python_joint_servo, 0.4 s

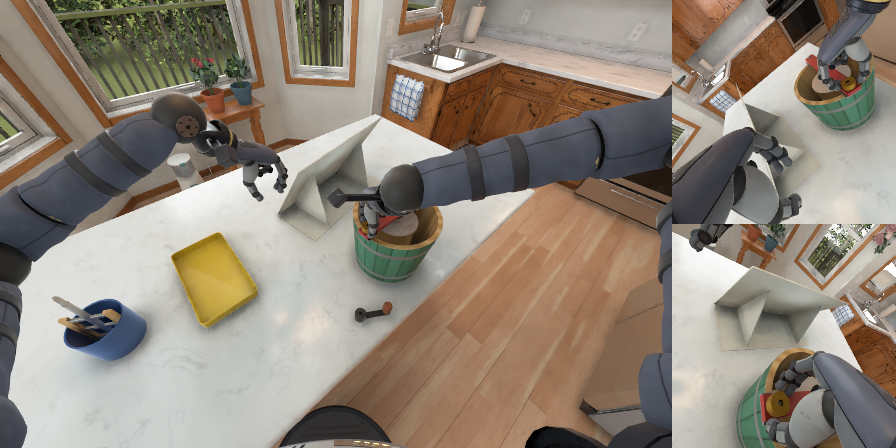R joints 112 33 -122 118 57 -61 95, 517 -96 224, -1 0 -100, 100 6 -1, 35, tips 15 22 124, 24 72 126, 7 72 125, -10 40 66, -21 39 60. L joints 76 44 -64 99 81 -70 1, 569 133 293, 0 0 -100, -64 77 0, 34, tips 15 -23 124, 23 -71 126, 6 -71 126, -10 -40 67, -22 -39 60. Torso joints 873. Base. Head -2 48. Camera 129 -4 663, 67 -2 -74, -4 -100 0
right.servo_j([1.950, 0.571, -2.126, 2.064, 0.988, -1.067, 1.658])
right.gripper.move(0.035)
right.move_thumb(0.015, 0.022, 0.124)
right.move_index(0.024, 0.072, 0.126)
right.move_middle(0.007, 0.072, 0.125)
right.move_ring(-0.010, 0.040, 0.066)
right.move_little(-0.021, 0.039, 0.060)
left.servo_j([1.319, 0.776, -1.117, 1.736, 1.416, -1.224, 0.024])
left.gripper.move(0.034)
left.move_thumb(0.015, -0.023, 0.124)
left.move_index(0.023, -0.071, 0.126)
left.move_middle(0.006, -0.071, 0.126)
left.move_ring(-0.010, -0.040, 0.067)
left.move_little(-0.022, -0.039, 0.060)
torso.move(0.873)
base.move(0.000, 0.000, 0.000)
head.move(-0.037, 0.837)

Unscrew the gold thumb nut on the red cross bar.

right.servo_j([1.886, 0.303, -2.041, 1.849, 1.301, -1.589, 2.369])
right.move_thumb(0.015, 0.021, 0.124)
right.move_middle(0.007, 0.071, 0.125)
right.move_ring(-0.010, 0.040, 0.065)
left.servo_j([1.320, 0.775, -1.117, 1.736, 1.416, -1.224, 0.025])
left.move_thumb(0.015, -0.022, 0.124)
left.move_index(0.023, -0.072, 0.126)
left.move_middle(0.006, -0.072, 0.125)
left.move_little(-0.021, -0.039, 0.059)
